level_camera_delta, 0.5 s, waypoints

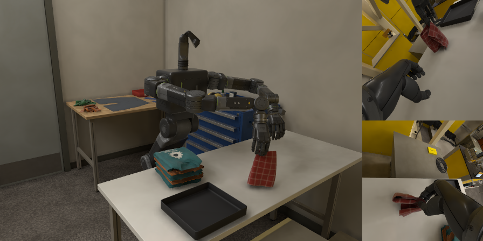R 386 501 1172, 1 98 22, -3 22 -98, 0, tips 16 45 122, 21 59 126, 4 57 125, -13 52 122, -28 54 109. L 523 519 1441, 0 100 -8, -2 8 100, 45, tips 15 -17 124, 21 -76 125, 4 -77 125, -12 -77 121, -28 -80 109. Base. Camera 1482, 0 29 96, 100 -2 0

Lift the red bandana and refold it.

R433571451510560497500t501513494i499486495m500495498r500500500 L500500500t500500500i500500500m500500500r500501500l500500500 B500500500
